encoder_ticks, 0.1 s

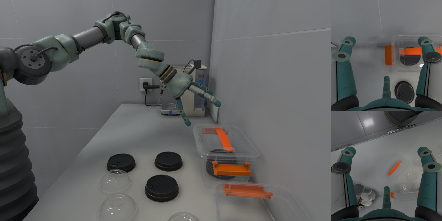R joints 103 9 -75 90 -127 136 123, 452 16 1153, 0 0 -100, 0 100 0, 142, tips 0 -82 147, 71 41 147, -71 41 147. L joints 25 116 -44 124 -153 60 18, 384 642 1078, 55 54 -64, 83 -40 38, 142, tips 0 82 147, 71 -41 147, -71 -41 147. Torso joints 388. Camera 778 83 1275, -69 66 -31, 69 73 1
3223,2151,1195,3069,600,3593,3453,142,0,-82,147,71,41,147,-71,41,147,2332,3366,1544,3454,304,2730,2250,142,0,82,147,71,-41,147,-71,-41,147,388

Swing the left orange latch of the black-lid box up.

3223,2151,1195,3069,600,3593,3453,142,0,-82,147,71,41,147,-71,41,147,2301,3279,1534,3382,238,2723,2256,142,0,82,147,71,-41,147,-71,-41,147,388
